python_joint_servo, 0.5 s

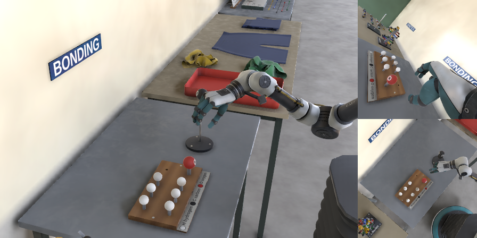R joints 21 38 113 71 -61 -30, 558 -252 175, 45 27 -85, 58 64 51, 57, tips 15 11 124, 23 83 126, 6 83 125, -10 40 66, -21 39 59. Torso joints 307. Base. Camera 431 910 823, 16 -86 -48, -98 -19 2
arm.servo_j([0.373, 0.667, 1.975, 1.233, -1.068, -0.522])
arm.gripper.move(0.057)
arm.move_thumb(0.015, 0.011, 0.124)
arm.move_index(0.023, 0.083, 0.126)
arm.move_middle(0.006, 0.083, 0.125)
arm.move_ring(-0.010, 0.040, 0.066)
arm.move_little(-0.021, 0.039, 0.059)
torso.move(0.307)
base.move(0.000, 0.000, 0.000)

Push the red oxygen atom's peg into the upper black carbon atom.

arm.servo_j([0.165, 0.264, 2.026, 0.864, -0.822, -0.676])
arm.move_index(0.024, 0.083, 0.126)
